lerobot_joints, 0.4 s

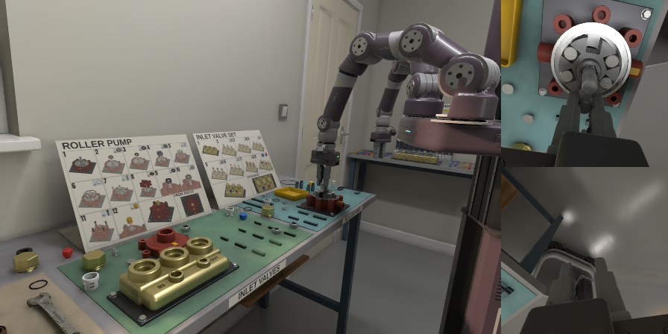R joints 80 26 61 61 -1 32 -27, 132 -590 152, 0 -1 -100, -79 -62 1, 24. L joints -39 54 22 85 0 20 -74, 386 -73 103, 0 0 -100, -92 38 0, 14. Torso joints 888. Base. Camera 364 1067 378, 26 -95 -20, -96 -27 5
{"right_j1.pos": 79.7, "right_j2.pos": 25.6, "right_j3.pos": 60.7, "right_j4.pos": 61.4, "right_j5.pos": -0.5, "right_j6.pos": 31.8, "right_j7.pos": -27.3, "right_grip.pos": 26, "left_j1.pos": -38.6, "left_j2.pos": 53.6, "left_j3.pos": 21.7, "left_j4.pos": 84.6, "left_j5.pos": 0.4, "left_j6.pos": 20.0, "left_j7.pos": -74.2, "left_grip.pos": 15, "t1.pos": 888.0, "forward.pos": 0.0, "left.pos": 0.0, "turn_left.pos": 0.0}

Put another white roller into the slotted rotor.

{"right_j1.pos": 79.7, "right_j2.pos": 25.6, "right_j3.pos": 60.7, "right_j4.pos": 61.4, "right_j5.pos": -0.5, "right_j6.pos": 31.8, "right_j7.pos": -27.3, "right_grip.pos": 26, "left_j1.pos": -38.7, "left_j2.pos": 55.0, "left_j3.pos": 21.8, "left_j4.pos": 83.5, "left_j5.pos": 0.5, "left_j6.pos": 19.5, "left_j7.pos": -74.0, "left_grip.pos": 0, "t1.pos": 888.0, "forward.pos": -0.1, "left.pos": -0.1, "turn_left.pos": 0.0}
